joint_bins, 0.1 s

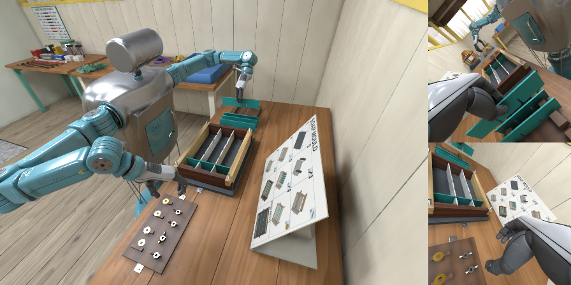R joints 110 93 -81 126 100 -67 -1, 424 -345 172, 0 0 -100, 82 57 0, 52, tips 15 13 124, 21 80 125, 4 80 125. L joints 111 74 -92 96 132 -81 -70, 457 327 152, 0 -8 -100, 0 100 -8, 0, tips 15 -39 124, 20 -53 125, 5 -53 125. Torso joints 213. Base. Camera 726 -630 660, -33 71 -63, 93 37 -7

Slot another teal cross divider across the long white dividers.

128 128 128 128 128 128 128 138 128 128 128 128 128 128 128 128 128 126 122 130 139 124 139 142 0 128 128 128 128 128 128 128 128 128 128 128 128 128
